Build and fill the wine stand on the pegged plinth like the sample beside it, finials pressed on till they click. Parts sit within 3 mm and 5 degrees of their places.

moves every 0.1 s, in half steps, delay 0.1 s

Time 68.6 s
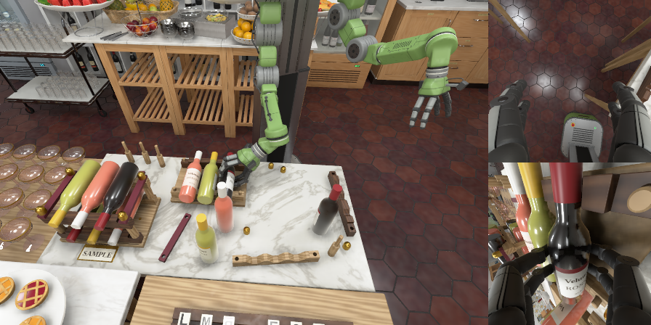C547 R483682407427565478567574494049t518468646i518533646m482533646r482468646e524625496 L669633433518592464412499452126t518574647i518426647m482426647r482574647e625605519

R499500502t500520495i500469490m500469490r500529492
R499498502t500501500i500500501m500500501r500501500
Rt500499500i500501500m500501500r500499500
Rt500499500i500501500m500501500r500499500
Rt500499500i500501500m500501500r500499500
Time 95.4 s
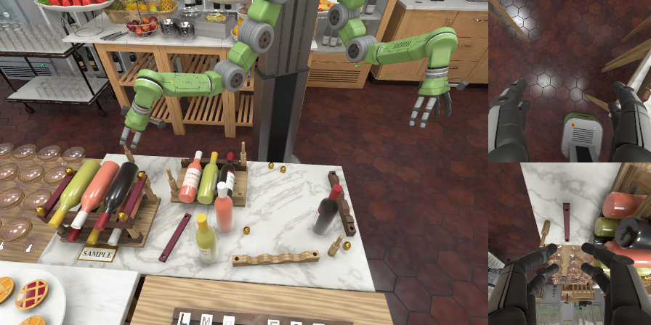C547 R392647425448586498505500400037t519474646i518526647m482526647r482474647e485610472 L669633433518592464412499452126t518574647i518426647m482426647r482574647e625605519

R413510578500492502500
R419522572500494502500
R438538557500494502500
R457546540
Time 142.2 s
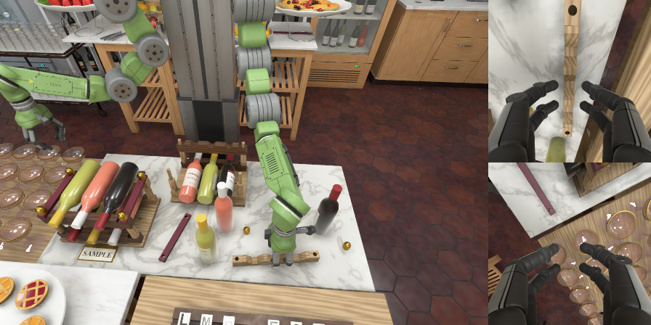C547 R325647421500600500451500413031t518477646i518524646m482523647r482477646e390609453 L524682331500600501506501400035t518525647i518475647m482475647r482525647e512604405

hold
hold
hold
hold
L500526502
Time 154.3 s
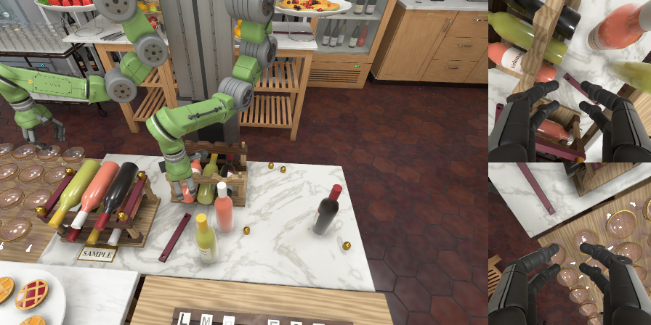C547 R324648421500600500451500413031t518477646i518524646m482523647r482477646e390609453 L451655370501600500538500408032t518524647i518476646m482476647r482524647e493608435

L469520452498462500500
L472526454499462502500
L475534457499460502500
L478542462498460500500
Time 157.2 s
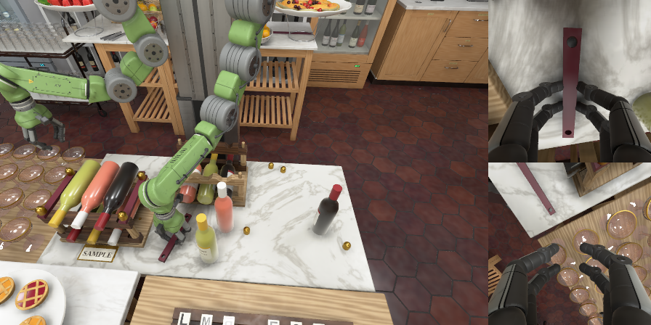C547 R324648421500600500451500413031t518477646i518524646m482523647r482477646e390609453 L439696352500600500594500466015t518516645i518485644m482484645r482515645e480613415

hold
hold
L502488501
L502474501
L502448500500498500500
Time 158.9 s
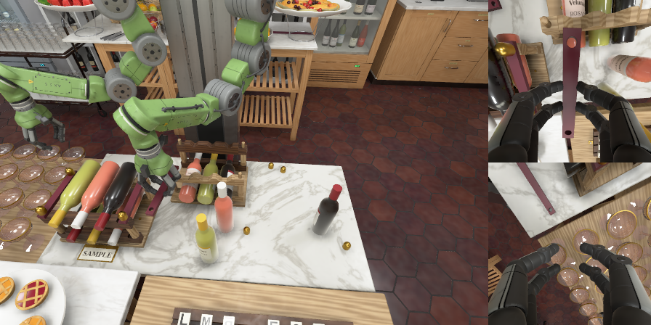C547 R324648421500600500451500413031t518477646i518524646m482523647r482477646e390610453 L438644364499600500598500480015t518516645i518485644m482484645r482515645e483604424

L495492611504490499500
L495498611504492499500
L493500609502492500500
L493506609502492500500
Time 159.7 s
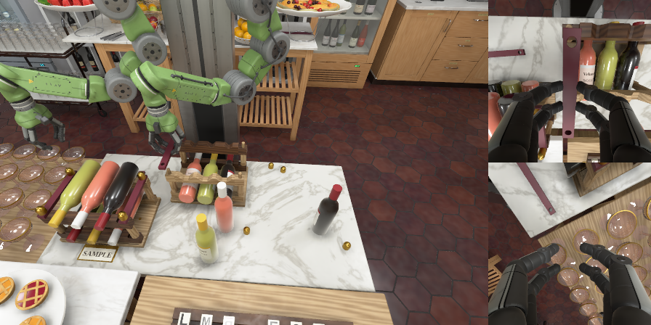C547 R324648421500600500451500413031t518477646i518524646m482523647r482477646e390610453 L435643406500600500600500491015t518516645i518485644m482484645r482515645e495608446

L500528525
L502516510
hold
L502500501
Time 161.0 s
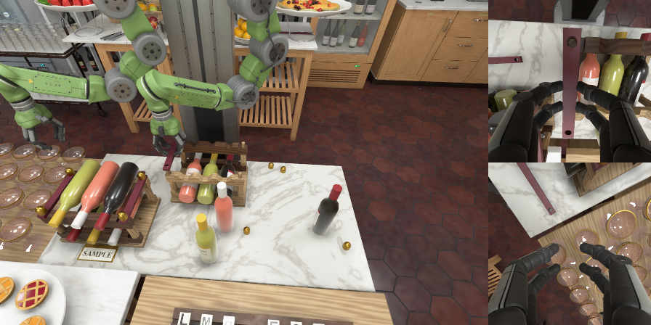C547 R324647421500600500451500413031t518477646i518524646m482523647r482477646e390609453 L434652413500600500600500494015t518516645i518485644m482484645r482515645e498614449

Re500502500 L502506501e502498501
L502506501
L502508501
L502508501
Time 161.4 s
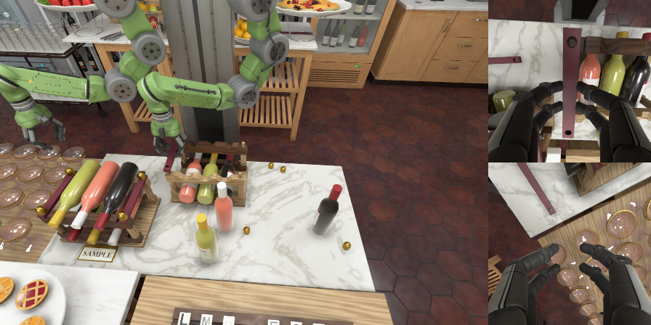C547 R324648421500600500451500413031t518477646i518524646m482523647r482477646e390610453 L434653413500600500600500494015t518516645i518485644m482484645r482515645e498614449

L502510501
hold
hold
hold
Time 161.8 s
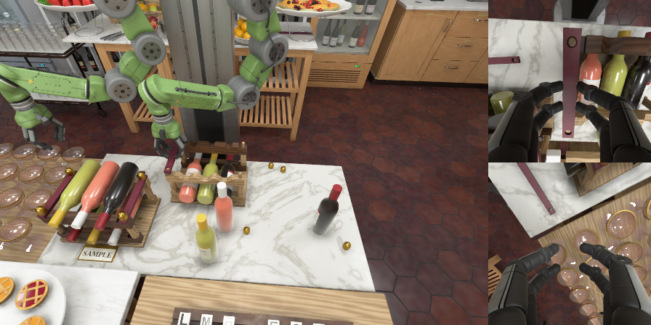C547 R324648421500600500451500413031t518477646i518524646m482523647r482477646e390610453 L434655413500600500600500494015t518516645i518485644m482484645r482515645e499615449

L503510503500500498500
L503520503
L502520501
L502512500
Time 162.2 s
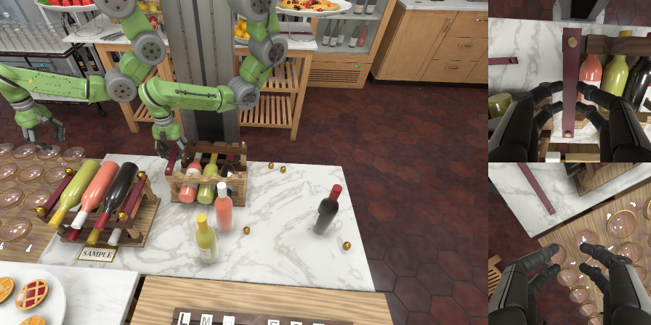C547 R324648421500600500451500413031t518477646i518524646m482523647r482477646e390610453 L434658414501600500600499494015t518516645i518485644m482484645r482515645e499616449

L502506501
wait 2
Lt500476488i500535479m500537478r500464479
L502500501t500491497i500514495m500514495r500486495
Lt500501500i500500501m500500501r500500501
Lt500501500i500499500m500499500r500501500
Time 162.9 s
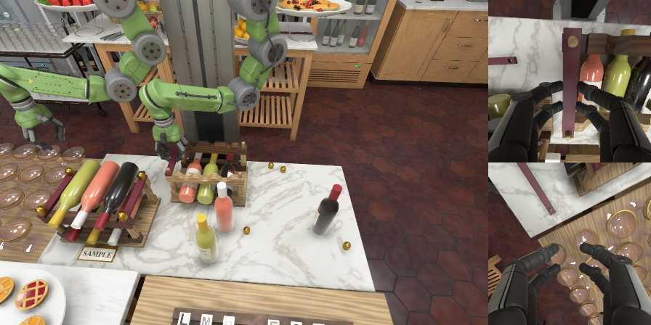C547 R324648421500600500451500413031t518477646i518524646m482523647r482477646e390610453 L434659413501600500600499494016t518516645i518485645m482484645r482516645e499617450

Lt500501499i500499499m500499499r500501499
Li500499499r500500499
hold
hold
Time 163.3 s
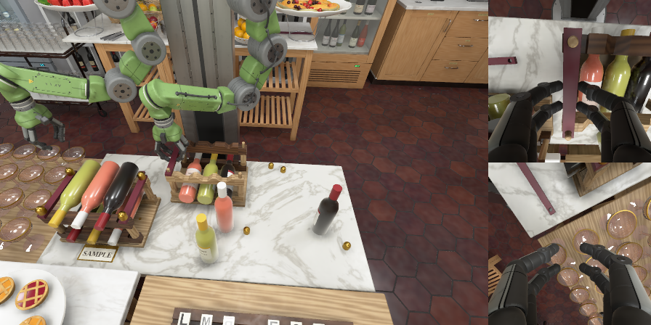C547 R324648421500600500451500413031t518477646i518524646m482523647r482477646e390610453 L434659413501600500600499494021t518519645i518482645m482482645r482518645e499617450

R493476498499498504500 L502486501r500499500
R482452492496498509500 L502472501
R469426485493496514500 L502456501m500501500
R463410483492494518500 L502448501
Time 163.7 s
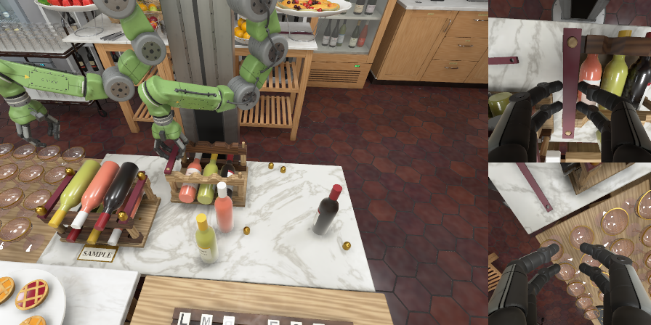C547 R321641420496600498452496412031t518477646i518524646m482523647r482477646e389608452 L435655413501600500600499494021t518519645i518482645m482482645r482518645e498616449

R458400482491492521500 L502450501t500499500r500498499
R458400482491492523500 L502458501m500501500
R463412485492494518500 L502468501i500501500
R472428487493494514500 L502478501
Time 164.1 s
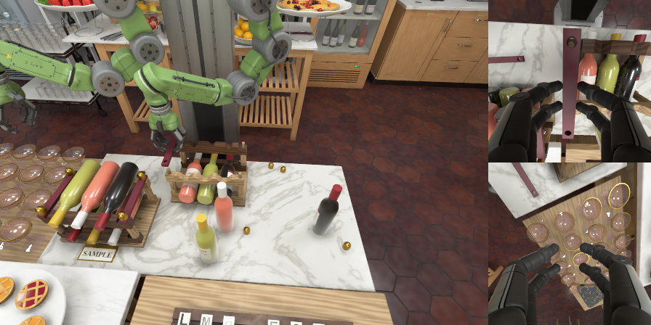C547 R312622415482598492458484410031t518477646i518524646m482523647r482477646e383601450 L435646413501600500600499494021t518518645i518482645m482482645r482518645e497610449

R479446491495496512500 L502488501
R486462495
R493480498 Lm500502500
R500492500 Li500502500
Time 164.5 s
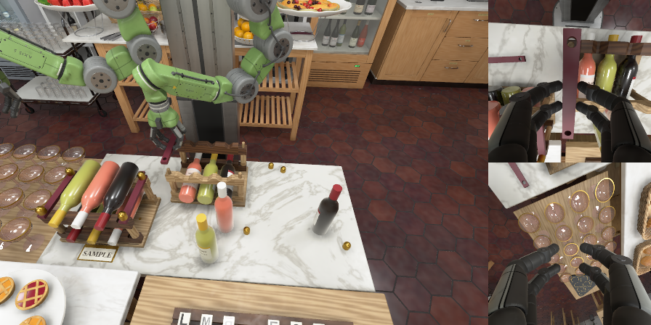C547 R307612413476596488461480410031t518477646i518524646m482523647r482477646e379597448 L435644413501600500600499494021t518518645i518482645m482481645r482518645e497608449

hold
hold
L502498501r500498500
hold
B499502501
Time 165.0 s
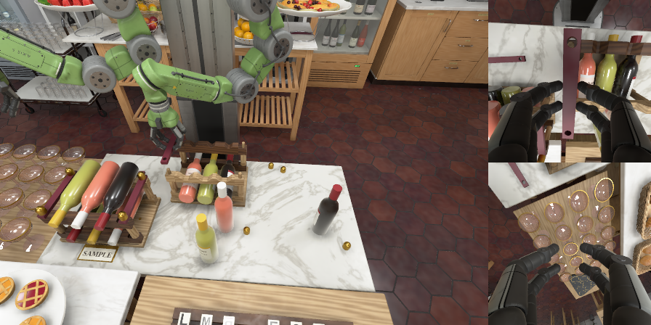C547 R307612413476596488461480410031t518477646i518524646m482523647r482477646e379596448 L435644413501600500600499494020t518519645i518482645m482482645r482518645e497608449

Li500502499m500502499 B498504502
R503496503 B498506503
B498507504
B497508504
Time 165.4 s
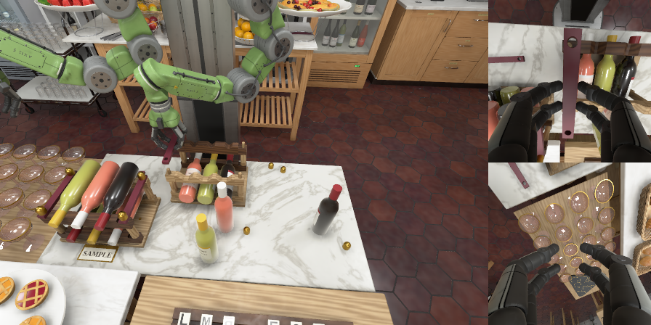C547 R309612413476596488462480410031t518477646i518524646m482523647r482477646e380596448 L436644414501600500600499494020t518519645i518483645m482482645r482518645e499608449

L502498501 B496509505
Lr500498499 B496509505
B496510506
B496510505
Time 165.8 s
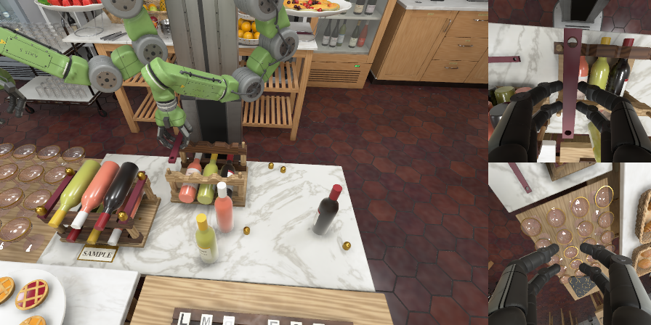C547 R314611412476596488463480409031t518477646i518524646m482523647r482477646e384596448 L441644414501600500600499496020t518519645i518483645m482482645r482518645e503608451

B496510505
Lt500499499 B496509505
B496509505
R502498501 Lt500498499m500502499 B497508505
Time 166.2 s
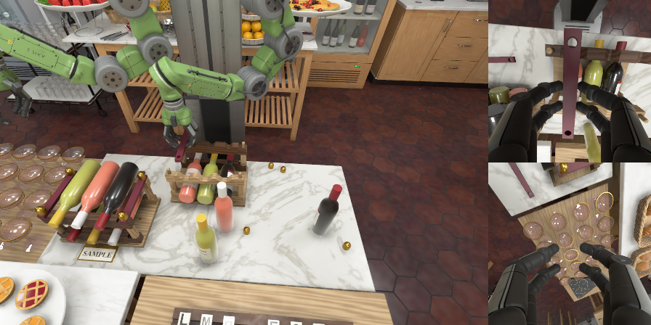C547 R319611411476596488464480409031t518477646i518524646m482523647r482477646e389596448 L446644416501600500600499497020t518519645i518483645m482482645r482518645e507608453

B497507504
B498505503
B498504502
hold
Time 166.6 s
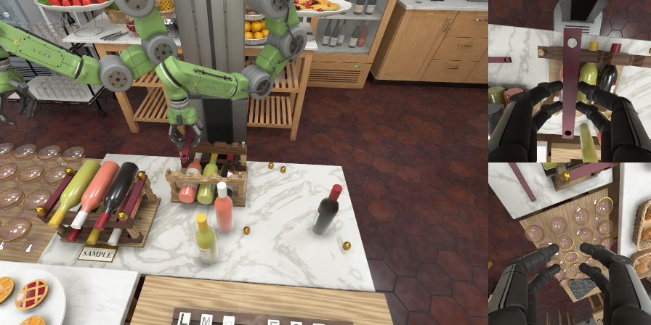C547 R323611410477596487465480408031t518477646i518524646m482523647r482477646e392596448 L450644417501600500600499498020t518518644i518483645m482482645r482518645e510608455

B499501501
Lt500498499 B500501501
B499503501
B499504502
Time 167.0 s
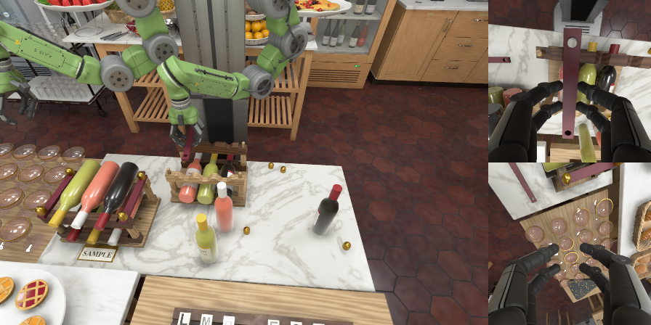C547 R323612410477596487466480408031t518477646i518524646m482523647r482477646e393596448 L450644417501600500600499499020t518518644i518483645m482482645r482518645e511608455

Lt500498500 B498505503
Lr500498499 B497507504
Lt500497500 B496508504
B496509505
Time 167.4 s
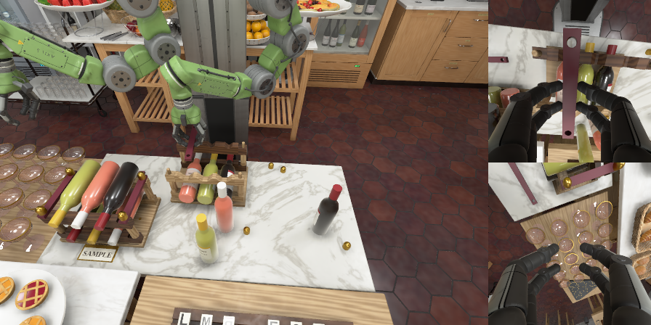C547 R326612410477596487466480408031t518477646i518524646m482523647r482477646e395596448 L453644417501600500600499500020t518518644i518482645m482482645r482518645e514608456

B497509505
B496510506
Lt500498499m500503500 B496510505
Lr500498500 B496510506
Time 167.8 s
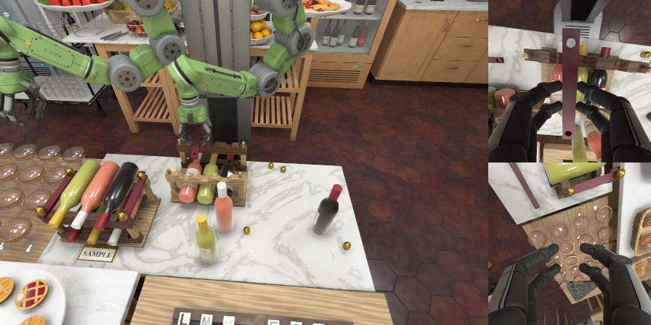C547 R330611409477596487467479408031t518477646i518524646m482523647r482477646e400596449 L457644419501600500600499501019t518517645i518482645m482482645r482518645e518608458

B497510505
Lt500499499i500503499 B496509505
B497508504
B497506504
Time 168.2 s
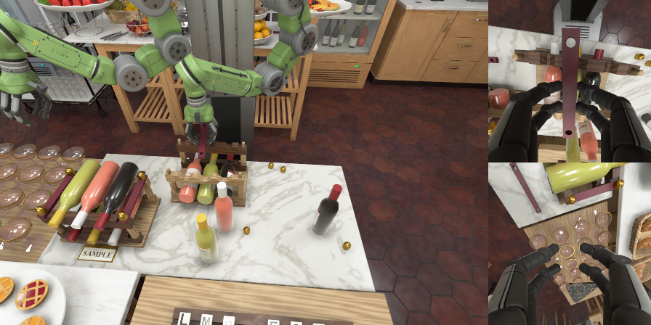C547 R336611408477596486469480407031t518477646i518524646m482523647r482477646e404596449 L463644420501600500600499502019t518517644i518482645m482482645r482518645e522608460

B498505503
Lm500502499 B498504502
hold
hold
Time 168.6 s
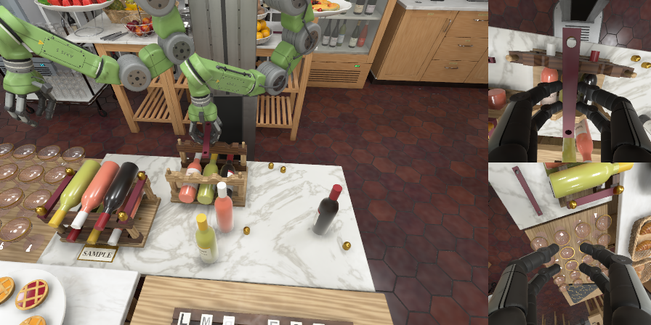C547 R339611408477596486470480407031t518477646i518524646m482523647r482477646e407596449 L466644421501600500600499503020t518518644i518482645m482482645r482518645e524608462

Lm500502499r500497499 B500501501
Li500503499 B499503502
B498504503
B497506503
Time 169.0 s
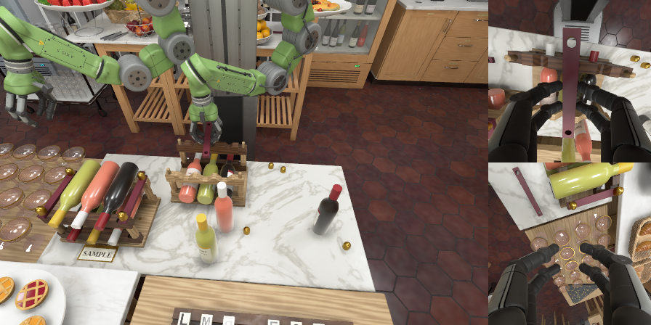C547 R340612408477596486470480407031t518477646i518524646m482523647r482477646e407596449 L466644421501600500600499504020t518518644i518482645m482482645r482518645e525608462

B497507504
B497508504
B497509505
Lt500498500m500503499 B496510505
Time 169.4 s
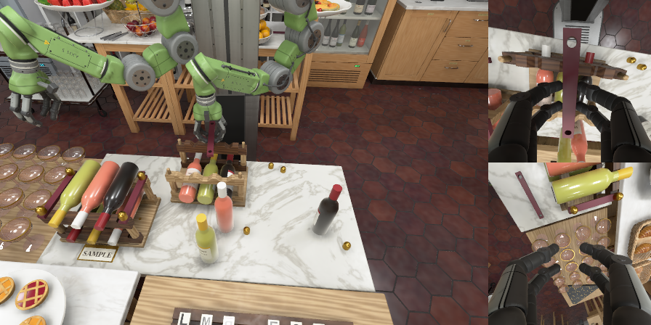C547 R343611408477596486471480406031t518477646i518524646m482523647r482477646e411596450 L469644422501600500600499505020t518518644i518482645m482482645r482518645e528608464

B496510505
B496510505
B496510506
B496509506
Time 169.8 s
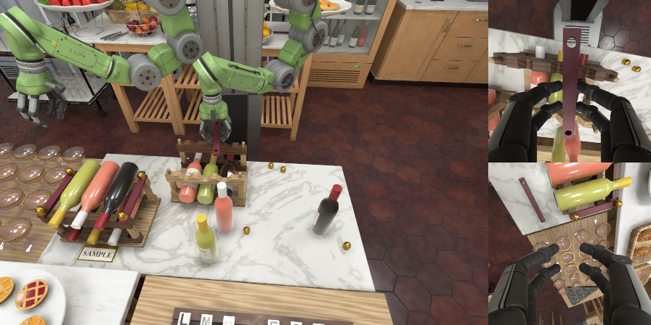C547 R349612407478596486473480406031t518477646i518524646m482523647r482477646e415596450 L475644423501600500600499506019t518518645i518482645m482482645r482518645e533608466

Lt500498499 B496508505
B497508504
B497507503
B498505503
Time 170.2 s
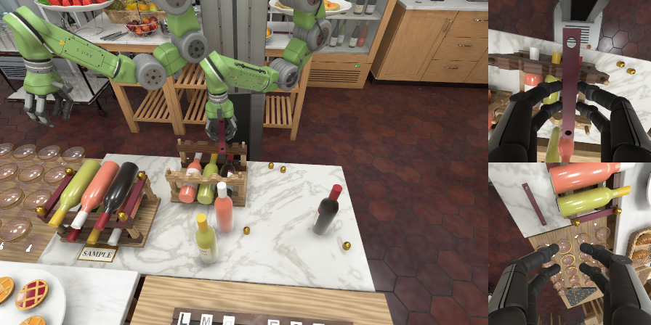C547 R353611407478596485474480406031t518477646i518524646m482523647r482477646e419596451 L479644425501600500600499508019t518518644i518482645m482482645r482518645e536608468

B499503502
B499502501
Lt500498499
B499502501
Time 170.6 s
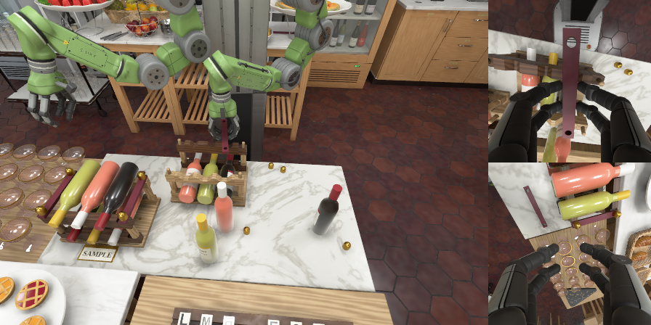C547 R356611407478596485475479406031t518477646i518524646m482523647r482477646e421596451 L481644426501600500600499508019t518518644i518482645m482482645r482518645e538608469

B499503502
Li500504500 B499504503
B498505503
Lr500498499 B497507504
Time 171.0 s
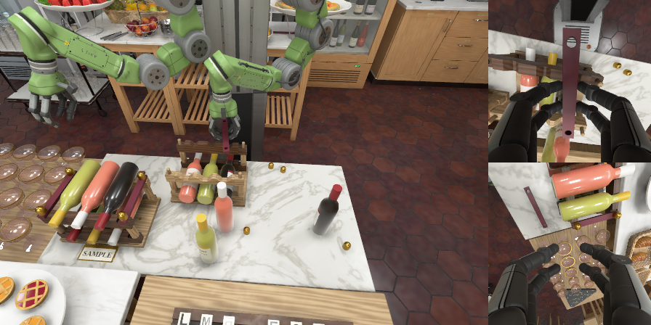C547 R356612407478596485475480405031t518477646i518524646m482523647r482477646e422596451 L482644426501600500600499509019t518518644i518482645m482482645r482518645e539608470

B497509504
Li500503499 B497509505
B496510505
Li500503498m500502498 B495510506
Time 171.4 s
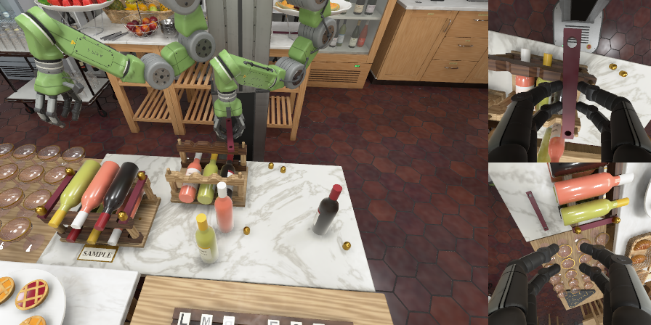C547 R361611407478596485476480405031t518477646i518524646m482523647r482477646e426596452 L486644427501600500600499510019t518518644i518483645m482482645r482518645e543608472

B496510505
B496509505
B496509505
Lm500503500 B496509505
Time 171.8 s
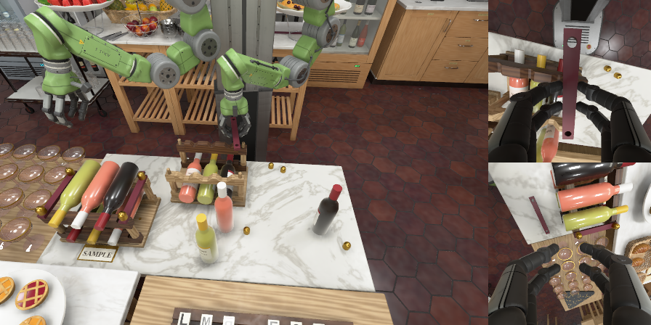C547 R366611407478596484477480405031t518477646i518524646m482523647r482477646e430596453 L491644429501600500599499511019t518518644i518483645m482482644r482518645e547608475

Lt500497499 B497508504
B498506504
B498505503
B499504502
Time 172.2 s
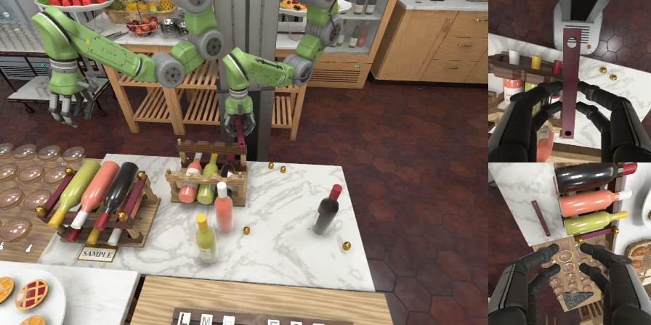C547 R371611407479596484479479404031t518477646i518524646m482523647r482477646e434596454 L495644431501600500599499513019t518518644i518483644m482482645r482518645e550608477

hold
Li500502499
B499501501
Lm500502500 B498503502
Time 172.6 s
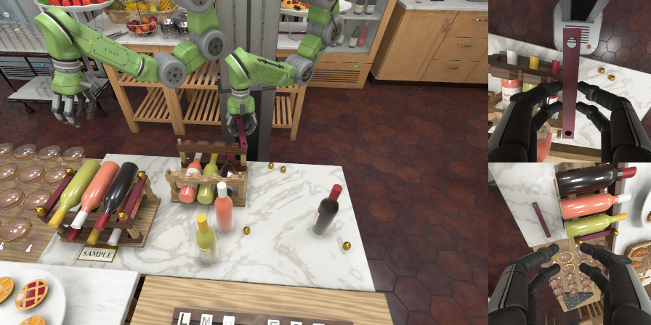C547 R372611406479596484479479404031t518477646i518524646m482523647r482477646e435596454 L497644431501600500599499513019t518518644i518483644m482482645r482518645e551608477

B498505503
B498506503
B497507504
B496508505
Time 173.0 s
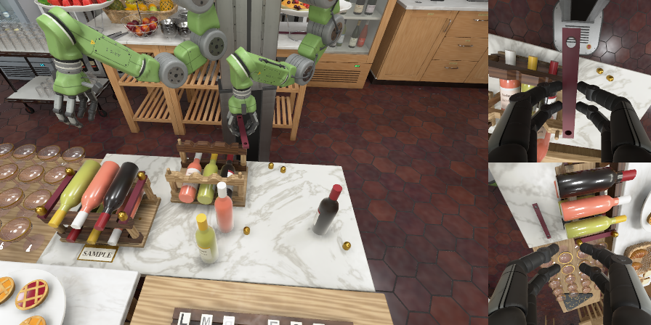C547 R374612406479596484480480404031t518477646i518524646m482523647r482477646e437596454 L498644432501600500599499514019t518517644i518482644m482482645r482518645e553608479

Li500503500 B496509505
B496510505
B496510505
Lt500498499i500504499m500503499 B496510506
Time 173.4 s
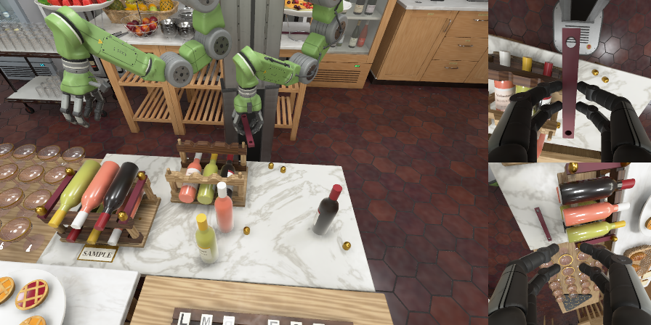C547 R379612407479596484481480404031t518477646i518524646m482523647r482477646e441596455 L503644434501600500599499515019t518517644i518482645m482482645r482518645e556608481

Lr500498500 B496510506
B497509505
B497508504
B497507504
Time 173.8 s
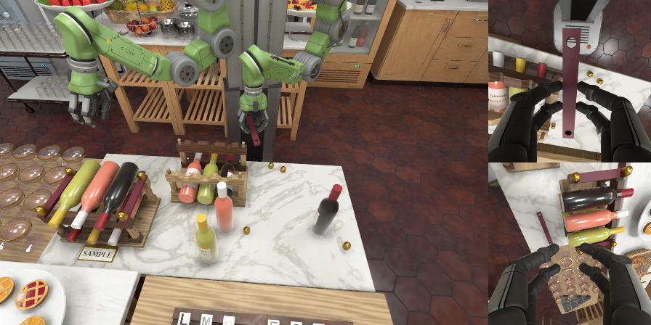C547 R384611407479596483483480404031t518477646i518524646m482523647r482477646e446596456 L508644436501600500599499517019t518518644i518482645m482482645r482518645e561608484

Lt500498500 B497507504
B498505503
Lm500503499 B499504502
Li500503498r500497499
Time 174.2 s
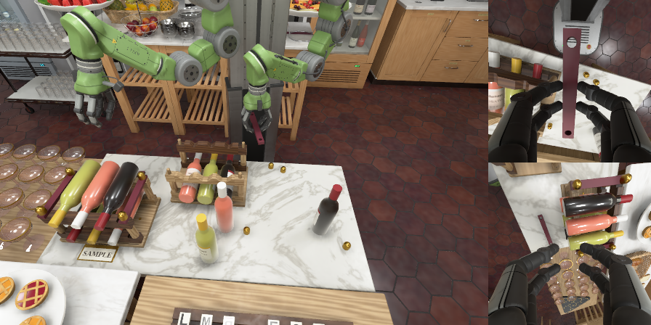C547 R387612407480596483484480404031t518477646i518524646m482523647r482477646e448596457 L511644437501600500598499518019t518518645i518483645m482482645r482518645e563608486

Lt500498499
B499501501
B498503502
Li500503499 B498505502
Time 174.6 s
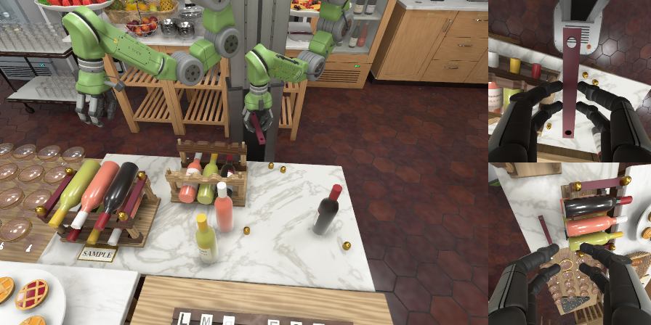C547 R388612406480596483484480403031t518477646i518524646m482523647r482477646e449596457 L512644437501600500598499518019t518518644i518483644m482482645r482518645e564608486

B498506503
B497507504
B496509505
Li500503500 B496510505
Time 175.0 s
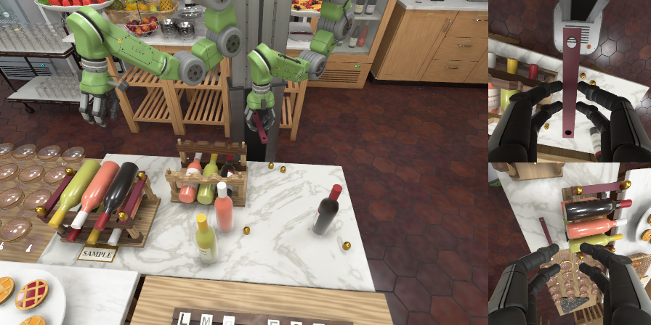C547 R391611407480596483485479403031t518477646i518524646m482523647r482477646e452596458 L514644439501600500598499519019t518518644i518483644m482482645r482518645e566608488

B496510505
B496509505
B496510506
B496510506
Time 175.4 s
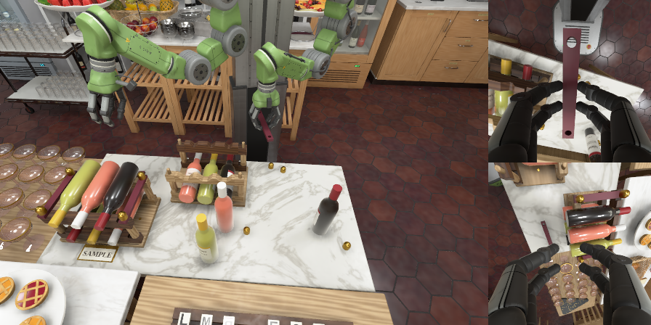C547 R396611407480596483486480403031t518477646i518524646m482523647r482477646e456596459 L519644441501600500598499520019t518518644i518483645m482482645r482518645e570608491

B496509505
B497508504
Li500503499 B497507504
Lt500498499 B498506504
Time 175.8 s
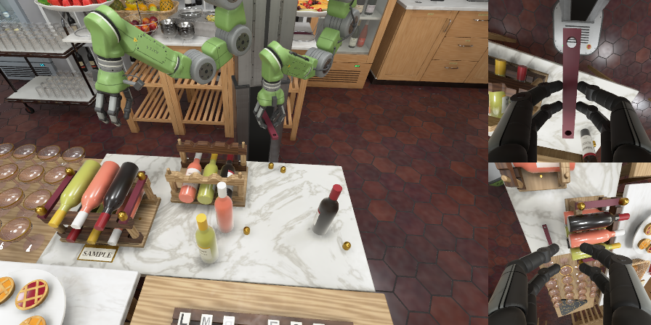C547 R401611408480596482488480403031t518477646i518524646m482523647r482477646e460596460 L523644443501600500598499522019t518518644i518483645m482482645r482518645e574608494

B498505503
hold
hold
B500501500
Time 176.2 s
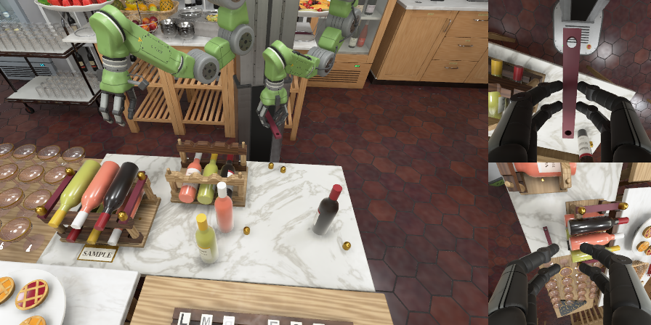C547 R404611408480596482488480403031t518477646i518524646m482523647r482477646e462596461 L526644444501600500597499522019t518518644i518483645m482482645r482518645e576608496

B499502501
B498504502
Lt500497499 B498505503
B497506504
